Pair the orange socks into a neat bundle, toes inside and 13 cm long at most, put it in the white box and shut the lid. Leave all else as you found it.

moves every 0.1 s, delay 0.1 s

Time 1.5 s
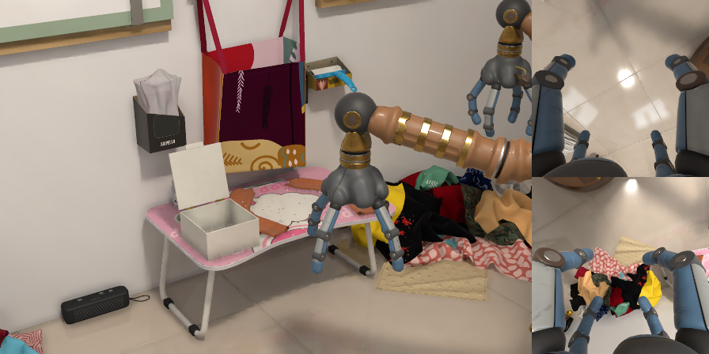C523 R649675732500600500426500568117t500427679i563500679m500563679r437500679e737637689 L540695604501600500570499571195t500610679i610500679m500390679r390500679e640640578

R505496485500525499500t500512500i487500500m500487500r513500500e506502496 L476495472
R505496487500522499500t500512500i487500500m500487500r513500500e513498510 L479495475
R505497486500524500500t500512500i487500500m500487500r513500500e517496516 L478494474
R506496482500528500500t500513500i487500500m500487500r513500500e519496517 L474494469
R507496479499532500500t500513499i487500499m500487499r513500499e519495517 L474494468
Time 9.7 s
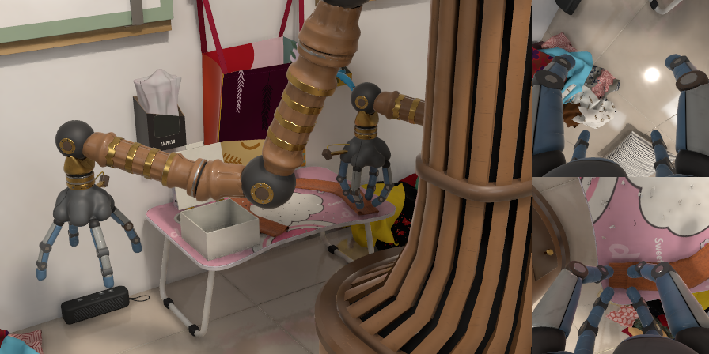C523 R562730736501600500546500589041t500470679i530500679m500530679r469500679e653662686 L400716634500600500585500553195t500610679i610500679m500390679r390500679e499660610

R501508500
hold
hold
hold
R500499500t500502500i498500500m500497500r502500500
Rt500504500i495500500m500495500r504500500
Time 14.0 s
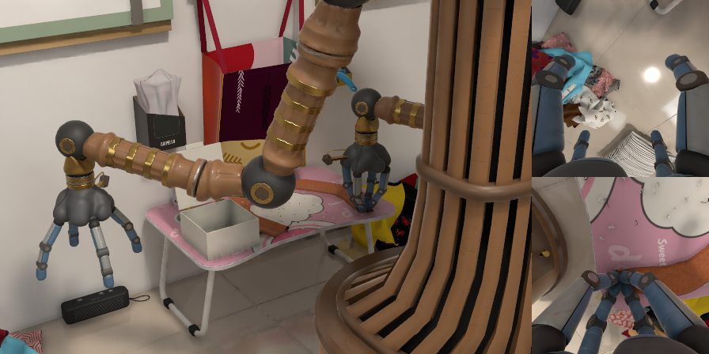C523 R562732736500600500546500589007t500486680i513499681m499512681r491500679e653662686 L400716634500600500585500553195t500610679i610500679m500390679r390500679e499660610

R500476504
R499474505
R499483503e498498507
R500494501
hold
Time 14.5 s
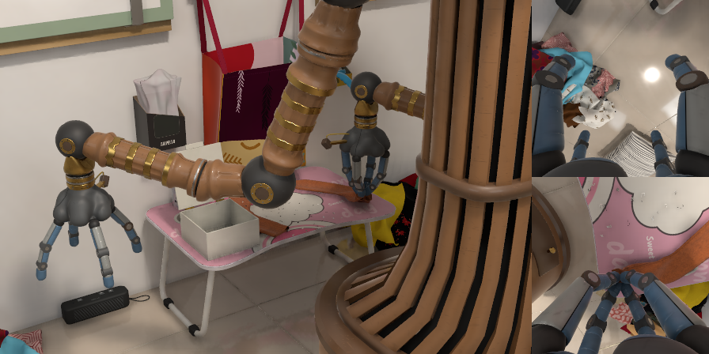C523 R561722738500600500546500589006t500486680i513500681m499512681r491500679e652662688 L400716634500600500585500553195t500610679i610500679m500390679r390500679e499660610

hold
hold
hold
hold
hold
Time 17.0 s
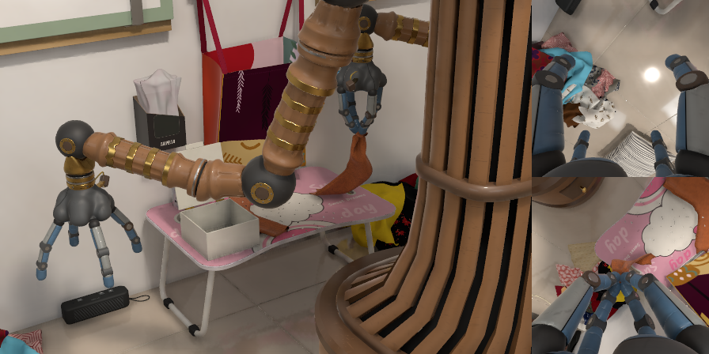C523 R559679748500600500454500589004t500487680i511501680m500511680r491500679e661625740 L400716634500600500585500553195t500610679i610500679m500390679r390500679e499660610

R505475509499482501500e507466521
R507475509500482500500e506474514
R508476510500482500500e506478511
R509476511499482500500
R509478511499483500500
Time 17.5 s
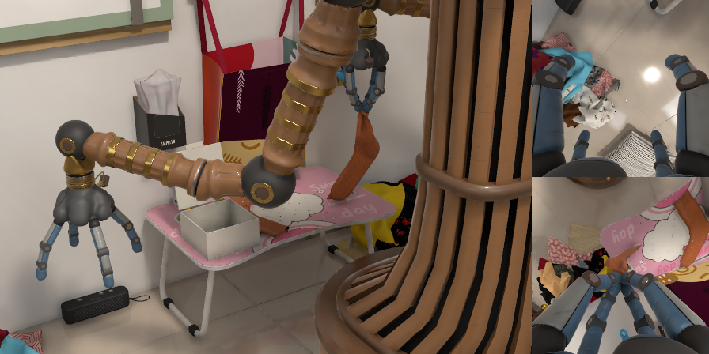C523 R561666752500600501426500567003t500487680i511501680m500510680r491499679e665607751 L400716634500600500585500553195t500610679i610500679m500390679r390500679e499660610

R509478510500483500500
R509481509500485500500
R508484508500488500500
R506489506500491500500
R504492504500494500500
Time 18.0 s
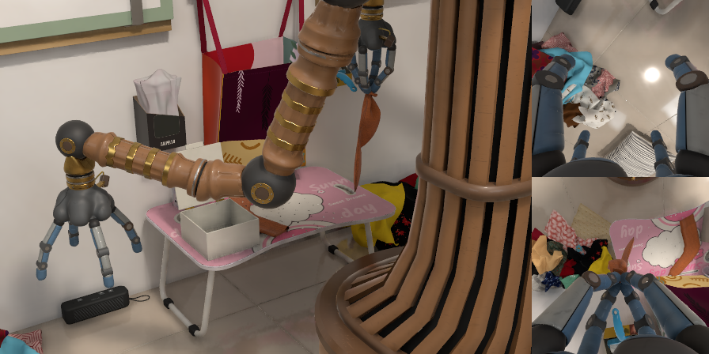C523 R566655758500600500410500543003t500487680i511501680m500510680r491499679e669598754 L400716634500600500585500553195t500610679i610500679m500390679r390500679e499660610

R502496501
R501498500500499499500
hold
R500500500500500500500
hold
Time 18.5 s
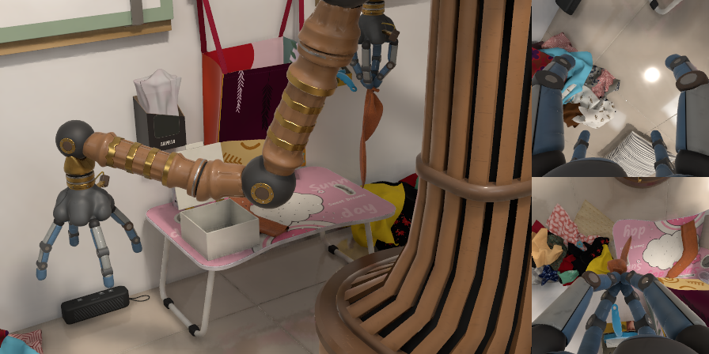C523 R567653759500600500407500537003t500487680i511501680m500510680r491499679e670596755 L400716634500600500585500553195t500610679i610500679m500390679r390500679e499660610

hold
R501499499
hold
hold
hold
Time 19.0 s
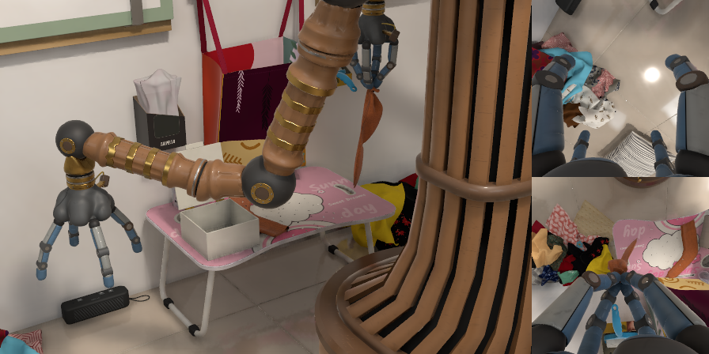C523 R567653759500600500407500537003t500487680i511501680m500510680r491499679e670596755 L400716634500600500585500553195t500610679i610500679m500390679r390500679e499660610

hold
hold
hold
hold
hold
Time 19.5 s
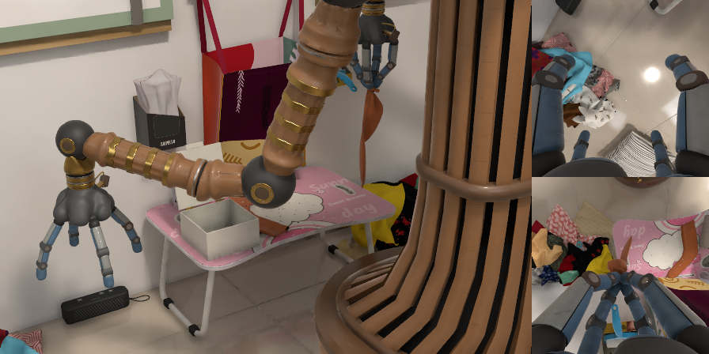C523 R567653759500600500407500537003t500487680i511501680m500510680r491499679e670596755 L400716634500600500585500553195t500610679i610500679m500390679r390500679e499660610

hold
hold
hold
hold
hold
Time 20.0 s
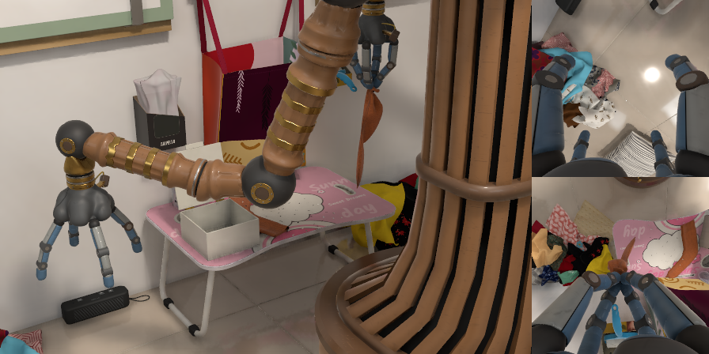C523 R567653759500600500407500537003t500487680i511501680m500510680r491499679e670596755 L400716634500600500585500553195t500610679i610500679m500390679r390500679e499660610

hold
hold
hold
hold
hold
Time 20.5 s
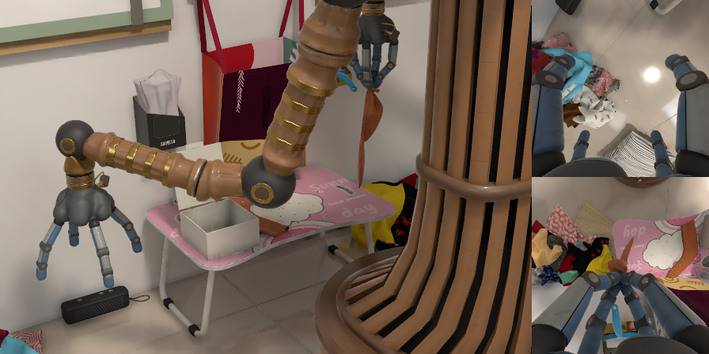C523 R567653759500600500407500537003t500487680i511501680m500510680r491499679e670596755 L400716634500600500585500553195t500610679i610500679m500390679r390500679e499660610

hold
hold
hold
hold
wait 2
R502499502500497500500
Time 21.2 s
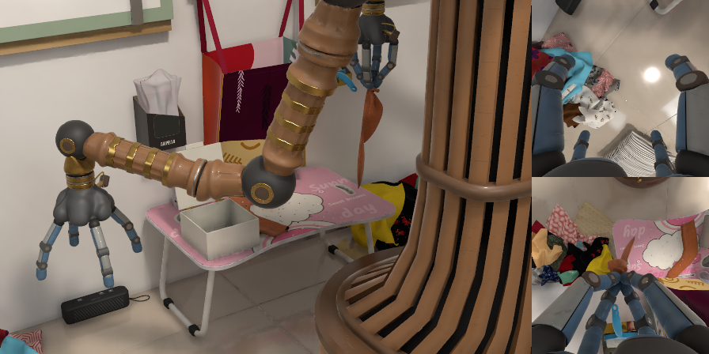C523 R567653759500600500407500537003t500487680i511501680m500510680r491499679e670596755 L400716634500600500585500553195t500610679i610500679m500390679r390500679e499660610

R504499504500494500500
R506499506500492500500e506492501
R508499507500489500500
R511499509500486500500
R512500511500484500500
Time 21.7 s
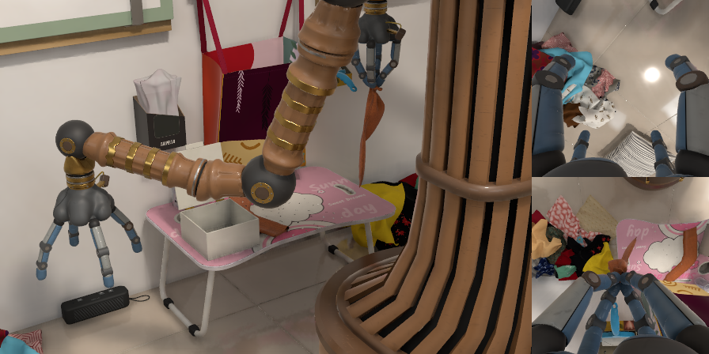C523 R569653762500600500403500525003t500487680i511501680m500510680r491499679e672593755 L400716634500600500585500553195t500610679i610500679m500390679r390500679e499660610

R513499512500483500500
R513499512500482500500
R513499512500482500500
R512499512500484500500
R510499510500486500500
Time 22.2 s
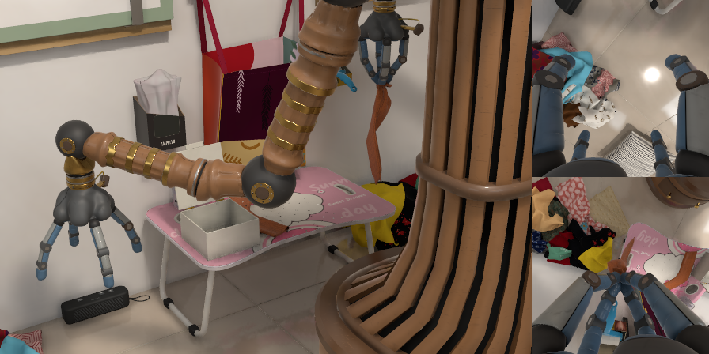C523 R576653769500600500401500490003t500487680i511501680m500510680r491499679e679588754 L400716634500600500585500553195t500610679i610500679m500390679r390500679e499660610

R508500507500488500500e506492500
R506501505501492500500
R504503504501495500500
R502511501500497500500
R501520500
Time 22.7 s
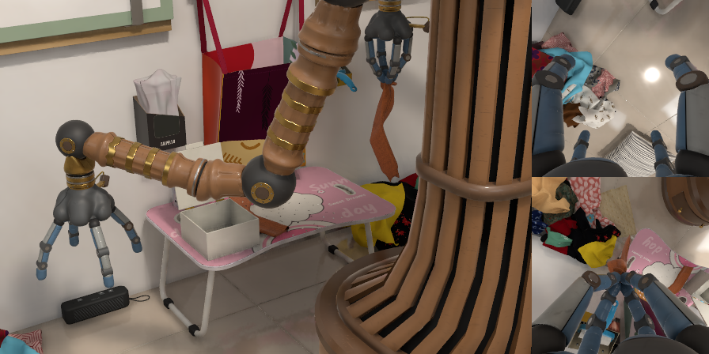C523 R580655773500600500404500473003t500487680i511501680m500510680r491499679e682587753 L400716634500600500585500553195t500610679i610500679m500390679r390500679e500660610

R500527499
R500529499
R500524499
R499517498
R493510495
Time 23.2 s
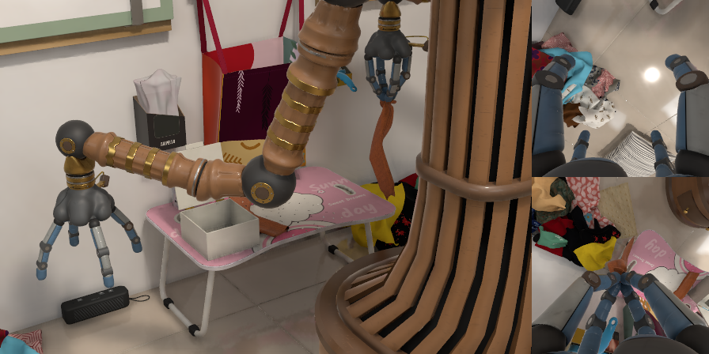C523 R580668773501600499404500472003t500487680i511501680m500510680r491499679e681593751 L400716634500600500585500553195t500610679i610500679m500390679r390500679e499660610

R485505491e489504504
R478504486501501500500e481503507
R472504482501503500500e474506508
R464504478502506499500
R459504475503508498500
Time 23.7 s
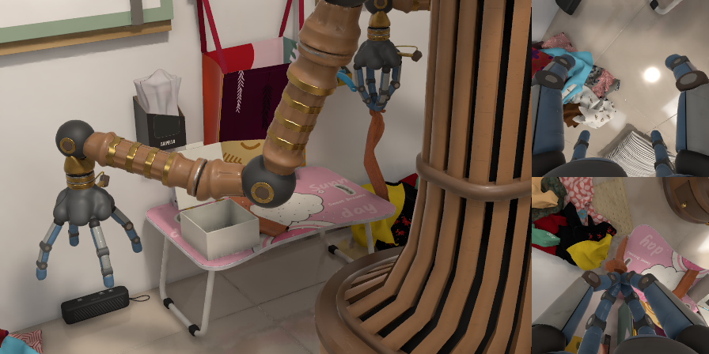C523 R568672766501600501403501476003t500487680i511501680m500510680r491499679e669597754 L400716634500600500585500553195t500610679i610500679m500390679r390500679e500660610

R457505474503510497500
R459507475504511497500
R465508480505511497500e454507505
R472510484505511497500
R475513488506511496500
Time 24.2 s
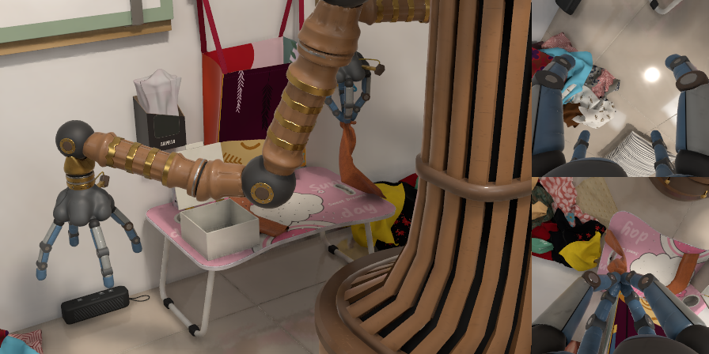C523 R549676754507600506400507493003t500487680i511501680m500510680r491499679e648602757 L400716634500600500585500553195t500610679i610500679m500390679r390500679e500660610

R474517490507512496500
R473522492509513495500
R474525493510513494500
R474528492511511493500
R474531490512508492500e443508485
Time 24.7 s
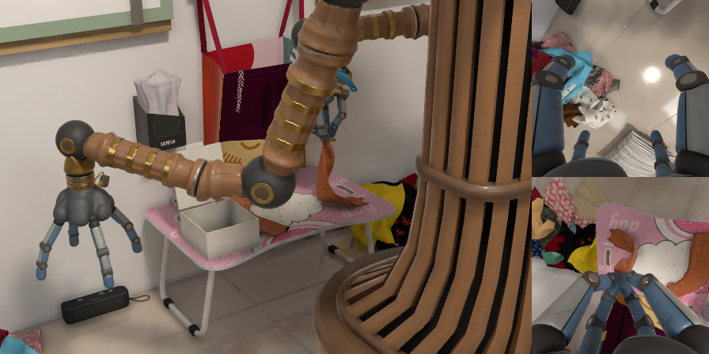C523 R534688749521596519404517521003t500487680i511501680m500510680r491499679e618609752 L399716634500600500585500553195t500610679i610500679m500390679r390500679e500660610

R477533487512502491500e441507481
R480533484510498489500e443508476
R483535482509494487500e443510470
R486535480508492486500e445510466
R489532481506491487500
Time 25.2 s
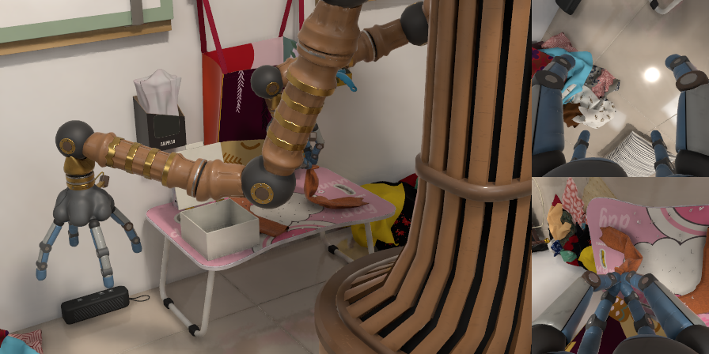C523 R523707741541584536409533526003t500487680i511502680m500510680r491499679e587614737 L399716634500600500585500553195t500610679i610500679m500390679r390500679e500660610

R491528483504491488500
R493526483501491489500
R494524483500491489500
R496522482499490489500
R498519482497490488500
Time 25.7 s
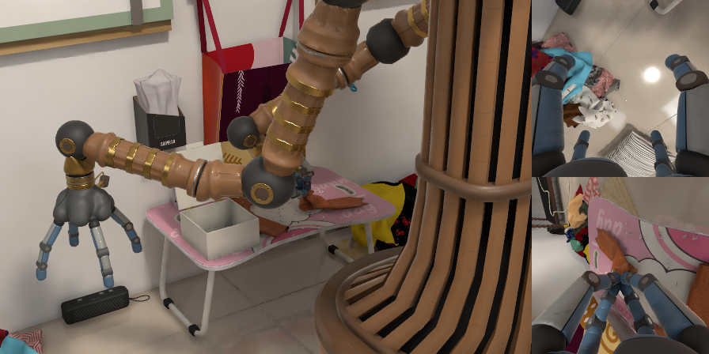C523 R519720733552572547415551515003t500488680i511502680m500510680r491499679e571618720 L400716634500600500585500553195t500610679i610500679m500390679r390500679e500660610

R499515486496491490500
R500511488496492493500
R501507491497494495500
R501504494498496497500m500486492
R500500496499498499500t500503497i493498494m500494495r504501496
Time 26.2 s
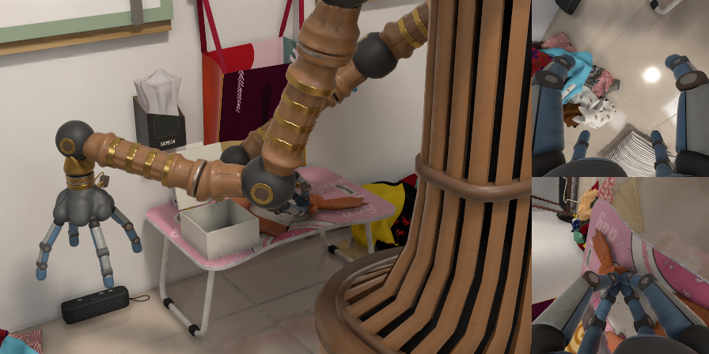C523 R519728725556564552425567499003t500488680i511502680m500510680r491499679e563623705 L400716634500600500585500553195t500610679i610500679m500390679r390500679e500660610

R499496496t500492499i509498499m500509499r490501499
R497493494499500501500t500486501i522498502m500519500r479502502
R495492492498500502500t500487499i519499500m501518500r481501501
R493494490497500504500t500490500i512500500e500494507
R493496490496500505500i503500499
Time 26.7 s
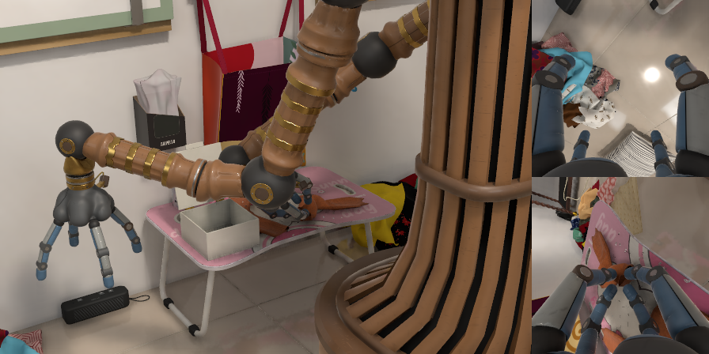C523 R517727722555566551425566496029t500475679i527500680m500524679r475500679e563622707 L399716634500600500585500553195t500610679i610500679m500390679r390500679e500660610

R494497491496500504500
R495498491496500504500
R497498494
R499499499499501501500
hold
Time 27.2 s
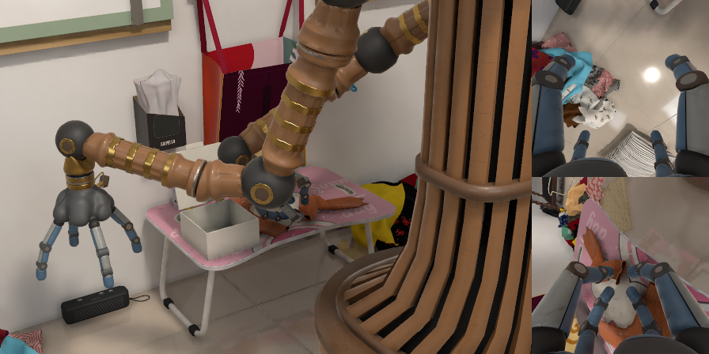C523 R514726717550573547420560492039t500470679i530500679m500530679r470500678e564620710 L399716634500600500585500553195t500610679i610500679m500390679r390500679e500660610

R501499500
R501498500t500499500i501500499m500501500r499500500
R501492500498500503500
R501485500495500506500i501500500
R502478501492500509500
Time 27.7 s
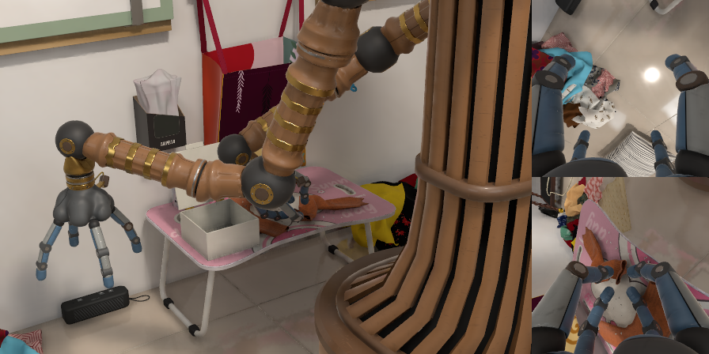C523 R514724717548576545418557491041t500470679i531500678m500530679r470500678e568619716 L399716634500600500585500553195t500610679i610500679m500390679r390500679e500660610

R502475501489500511500
R502479501488500512500e534492535
R501486501489501512500e533495528
R498491498489503513500
R495494496490504514500
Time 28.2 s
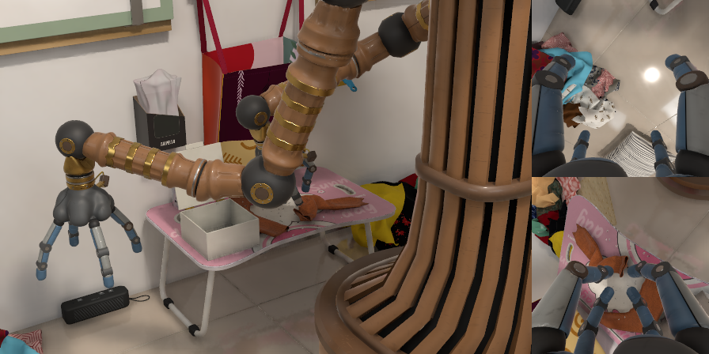C523 R514714717532590530409538482041t500469679i531500679m500530679r469500678e583616732 L400716634500600500585500553195t500610679i610500679m500390679r390500679e500660610

R492495493490506514500
R489496490490508513500
R486497488490510513500
R484498488491510512500e517512498
R487499490493509510500e512510497
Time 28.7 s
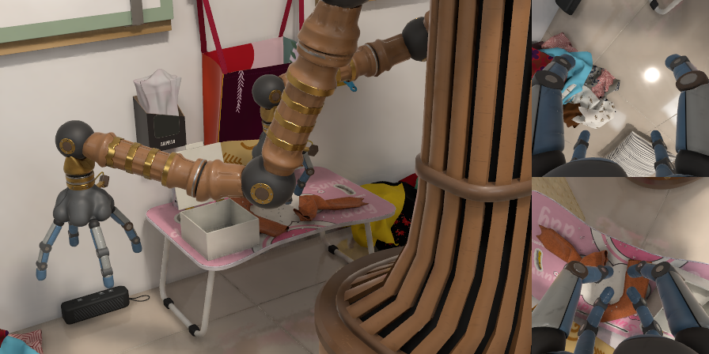C523 R506712711508599507401509492041t500469679i531500679m500530679r469500678e599622737 L399716634500600500585500553195t500610679i610500679m500390679r390500679e500660610

R490499491495507507500e508508497
R495499495497503504500
hold
hold
hold
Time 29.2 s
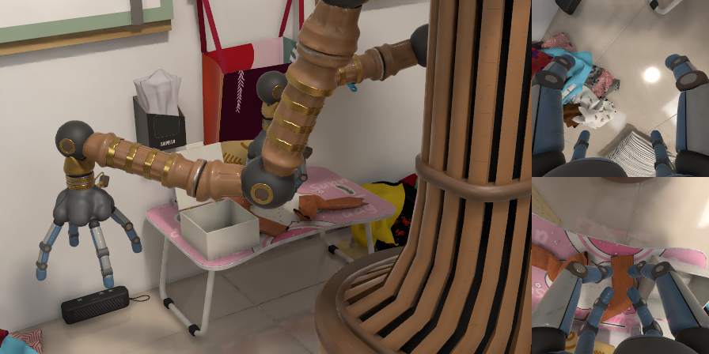C523 R502712708500600500400500499041t500469679i531500679m500530679r469500678e601624736 L400716634500600500585500553195t500610679i610500679m500390679r390500679e500660610

R509500506500499500500
R518502514500497500500
R527505522500494500500
R533509527500492500500e533497512
R532515526500493500500e531498509
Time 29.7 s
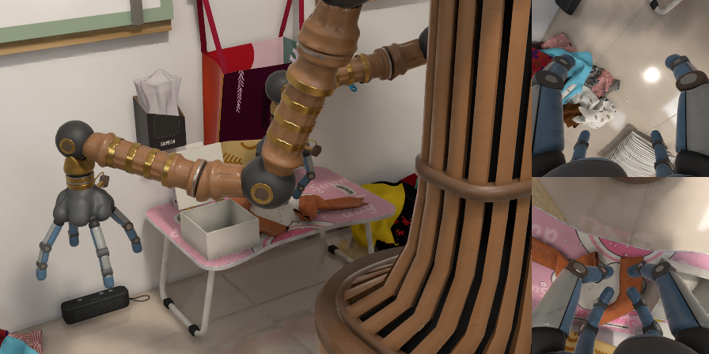C523 R511714715500600500400500493041t500469679i531500679m500530679r469500678e613624740 L400716634500600500585500552195t500610679i610500679m500390679r390500679e500660610

R527520521499494500500e524501504
R518523513500496500500
R510523508500498500500
R504521503
R501518500
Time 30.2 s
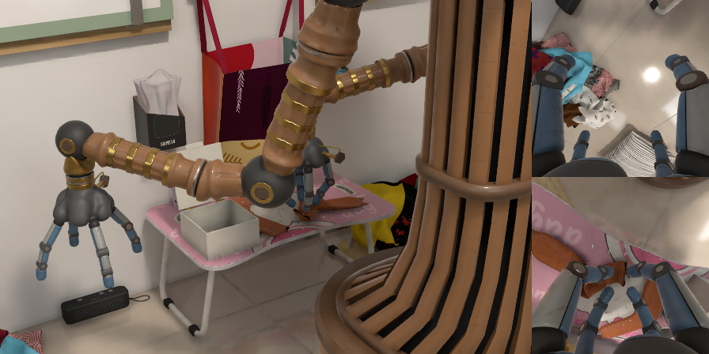C523 R521726724500600499401500484041t500469679i531500679m500530679r469500678e620627740 L399716634500600500585500553195t500610679i610500679m500390679r390500679e500660610

R500516499
R501514500
R501508500
hold
R500500500
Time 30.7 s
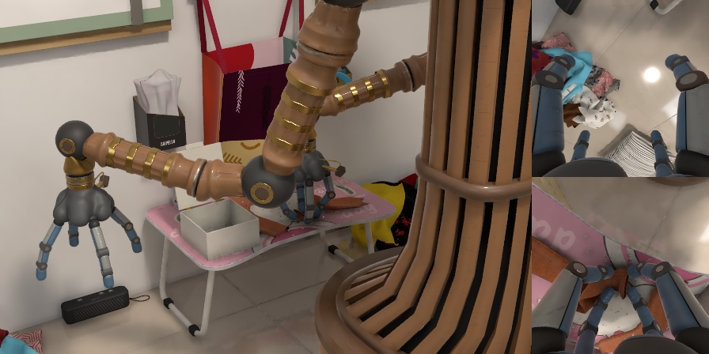C523 R521733724500600499401500484041t500469679i531500679m500530679r469500678e619629738 L399716634500600500585500553195t500610679i610500679m500390679r390500679e500660610

Rt500503500i497500500m500498500r502500500
Rt500505500i495500500m500496500r504500500
Rt500505500i495500500m500496500
Rt500505500i495500500m500495500r504500500
R501499500t500505500i494500500m500495500r504500500
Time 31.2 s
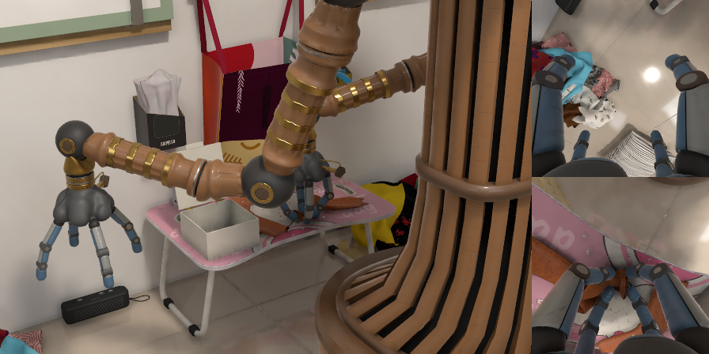C523 R521733724500600500401500484033t500474679i527500679m500527679r473500678e619629738 L400716634500600500585500553195t500610679i610500679m500390679r390500679e500660610

Rt500505500i494500500m500495500r504500500
Rt500505500i494500500m500495500r504500500
R500499500t500505500i494500499m500495500r504500500
Rt500505500i494500499m500495500r505500500
Rt500505500i494500500m500495500r505500500
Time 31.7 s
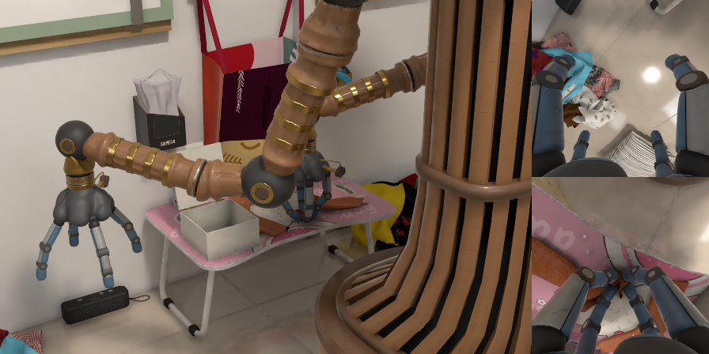C523 R521733724500600500401500484018t500482679i518500679m500520679r478500679e619629738 L399716634500600500585500553195t500610679i610500679m500390679r390500679e500660610

Rt500505500i495500500m500494500r505500500
Rt500506500i495500500m500494500r505500500
Rt500506499i494500499m500494499r505500499
Rt500507499i493499499m500493499r506500500
Rt500503498i492499498m500492498r507500499
